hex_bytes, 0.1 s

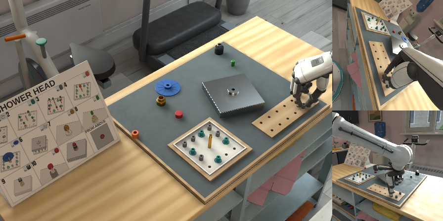R 478 1102 1188, 1 100 0, -100 1 6, 0, tips 21 50 177, 23 80 179, 9 62 98, -14 57 88, -30 57 79. Base. Camera 2008, 0 69 72, 100 0 0

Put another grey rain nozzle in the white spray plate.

800800800800800800FFF8008008008008008008018017EC8017FF7EC8028037EE800800800
